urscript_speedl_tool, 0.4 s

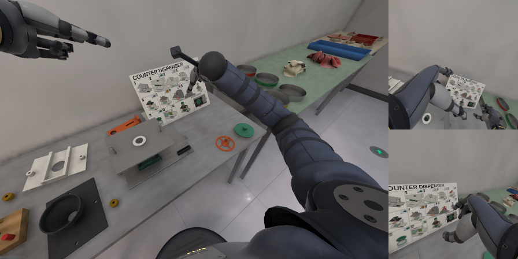R -12 281 532, -36 87 35, 22 -29 93, 43, tips 15 7 124, 15 87 125, 6 44 74, -10 40 66, -22 39 59. L -217 75 328, 55 45 70, 79 -2 -61, 96, tips 15 12 123, 23 -106 124, 6 -106 125, -10 -40 68, -21 -38 61. Base. Head -21 47. Camera 567, 0 73 68, 100 0 0

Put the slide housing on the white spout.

speedl(in_tool([0.000, 0.000, 0.000, 0.00, 0.00, 0.00]), a=5) # right
rq_move(141) # right
set_thumb([0.000, 0.000, 0.000]) # right
set_index([0.000, 0.000, 0.000]) # right
set_middle([0.000, 0.000, 0.000]) # right
set_ring([0.000, 0.000, 0.000]) # right
set_little([0.000, 0.000, 0.000]) # right
speedl(in_tool([-0.142, -0.100, -0.014, 0.16, -0.26, -0.33]), a=5) # left
rq_move(0) # left
set_thumb([0.000, 0.000, 0.000]) # left
set_index([0.000, 0.000, 0.000]) # left
set_middle([0.000, 0.000, 0.000]) # left
set_ring([0.000, 0.000, 0.000]) # left
set_little([0.000, 0.000, 0.000]) # left
set_base([0.000, 0.000, 0.000])
set_head([0.00, 0.00])
